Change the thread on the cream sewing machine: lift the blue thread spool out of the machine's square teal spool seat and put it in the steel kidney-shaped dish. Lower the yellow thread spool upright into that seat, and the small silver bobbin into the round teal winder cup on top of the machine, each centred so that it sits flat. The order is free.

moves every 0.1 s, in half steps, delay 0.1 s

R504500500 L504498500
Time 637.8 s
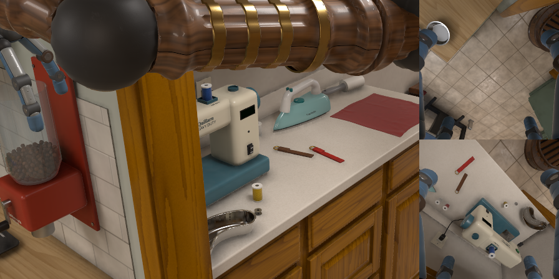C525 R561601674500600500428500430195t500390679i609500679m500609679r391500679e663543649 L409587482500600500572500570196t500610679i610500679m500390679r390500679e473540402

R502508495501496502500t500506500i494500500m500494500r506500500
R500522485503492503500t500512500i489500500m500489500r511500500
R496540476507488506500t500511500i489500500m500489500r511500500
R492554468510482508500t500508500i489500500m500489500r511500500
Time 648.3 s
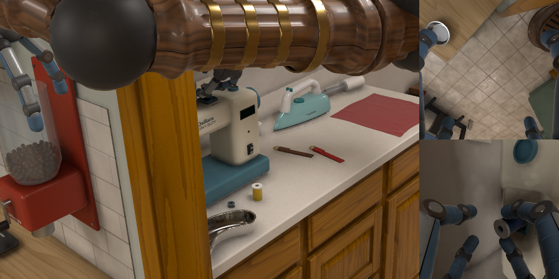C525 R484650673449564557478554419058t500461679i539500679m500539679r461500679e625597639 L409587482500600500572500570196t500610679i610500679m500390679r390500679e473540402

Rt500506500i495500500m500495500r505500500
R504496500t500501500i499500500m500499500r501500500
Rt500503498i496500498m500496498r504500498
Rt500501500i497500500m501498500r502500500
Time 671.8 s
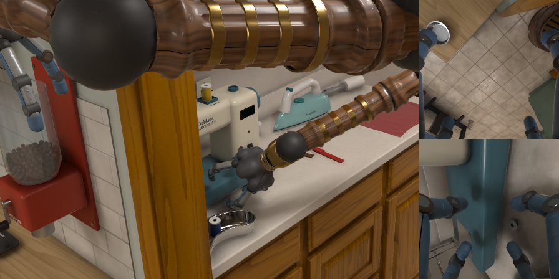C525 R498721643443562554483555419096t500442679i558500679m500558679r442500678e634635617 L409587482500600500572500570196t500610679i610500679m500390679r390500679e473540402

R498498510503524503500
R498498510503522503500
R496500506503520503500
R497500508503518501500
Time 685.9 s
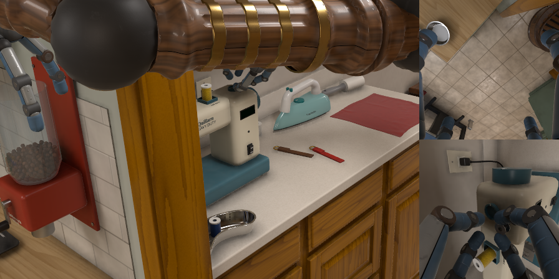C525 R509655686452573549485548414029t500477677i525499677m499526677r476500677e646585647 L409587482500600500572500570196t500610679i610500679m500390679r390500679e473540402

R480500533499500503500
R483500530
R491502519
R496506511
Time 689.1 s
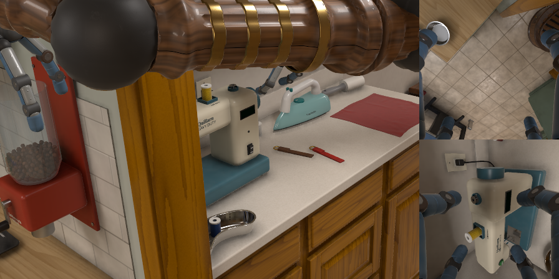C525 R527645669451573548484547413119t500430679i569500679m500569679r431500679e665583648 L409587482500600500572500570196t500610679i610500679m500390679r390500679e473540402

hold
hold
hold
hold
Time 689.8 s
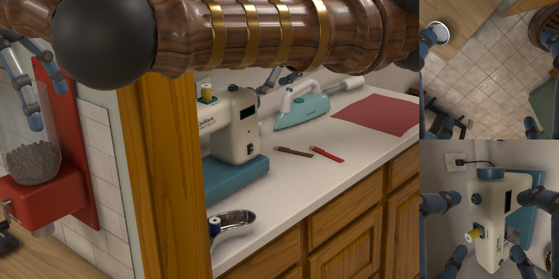C525 R527645669451573548484547413119t500430679i569500679m500569679r431500679e665583648 L409587482500600500572500570196t500610679i610500679m500390679r390500679e473540402

done
